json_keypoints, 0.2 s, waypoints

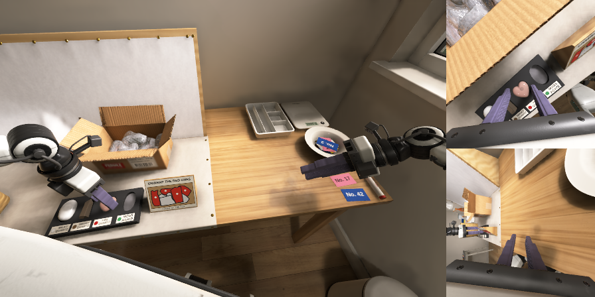R 499 -161 89, -9 76 -64, 8 -64 -77, 26. L 268 434 38, 0 0 -100, -16 -99 0, 57. Base. Head 15 48. Camera 146 20 529, 65 17 -74, 26 -97 0
{"right": {"points": [510.4, -252.5, 165.8, 497.6, -146.3, 106.8, 501.1, -175.7, 71.2]}, "left": {"points": [267.6, 434.3, 158.0, 261.7, 396.7, 38.0, 273.6, 472.3, 38.1]}, "base": [0.0, 0.0, 0.000], "head": [0.261, 0.837]}

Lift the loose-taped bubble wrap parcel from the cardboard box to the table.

{"right": {"points": [510.3, -252.6, 165.9, 497.5, -146.3, 106.9, 501.1, -175.7, 71.3]}, "left": {"points": [268.3, 433.4, 188.3, 263.2, 405.2, 68.0, 275.5, 463.4, 68.5]}, "base": [0.0, 0.1, 0.000]}
